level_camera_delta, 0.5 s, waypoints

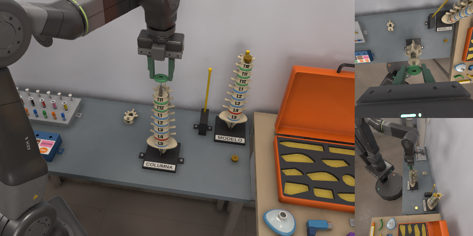R -27 523 661, 0 100 0, 99 0 -14, 40. Base. Camera 903, 2 72 69, 100 -3 0

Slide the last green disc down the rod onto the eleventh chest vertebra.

R500527498500499500496 B500500500
